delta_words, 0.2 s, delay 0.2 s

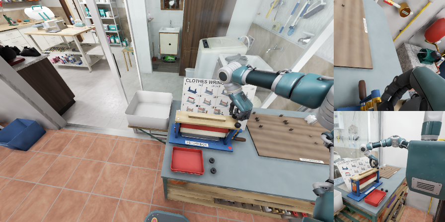R 342 434 387, -1 100 1, 71 1 -70, 21, tips 15 28 124, 24 64 125, 7 64 125, -10 40 66, -22 39 59. Base. Camera 633, 0 72 69, 100 0 0

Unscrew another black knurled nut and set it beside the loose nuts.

R away 1 ccw 29 close 17t501512497i499496498m499494498r500500497l501500498 B500500500
